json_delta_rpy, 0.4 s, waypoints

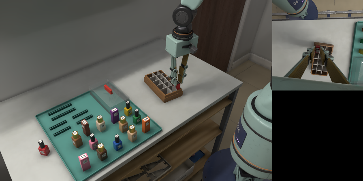R 460 -135 100, 0 0 -100, 81 58 0, 27. Base. Camera 528 831 827, 11 -76 -64, -99 -13 -2

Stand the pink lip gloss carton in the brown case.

{"arm": {"position": {"x": 33.6, "y": 46.1, "z": 30.3}, "rotation": {"roll": 0.3, "pitch": 0.0, "yaw": -8.3}, "grip": 0.22}, "base": {"forward": 0.0, "left": -0.1, "turn_left": 0.0}}
